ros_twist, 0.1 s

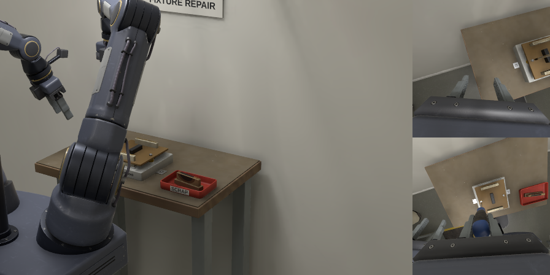R 476 54 217, 0 0 -100, -19 -98 0, 29. L 461 245 119, 39 -16 -91, -37 -93 0, 58. Base. Camera -914 -1062 769, 80 48 -37, 52 -86 0

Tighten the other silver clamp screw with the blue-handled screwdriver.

right_twist: {linear: {x: -0.003, y: 0.008, z: 0.002}, angular: {x: -0.01, y: 0.01, z: 2.10}}
right_gripper: {position: 0.000}
left_twist: {linear: {x: 0.000, y: 0.000, z: 0.000}, angular: {x: 0.00, y: 0.00, z: 0.00}}
left_gripper: {position: 0.058}
cmd_vel: {linear: {x: 0.000, y: 0.000}, angular: {z: 0.00}}
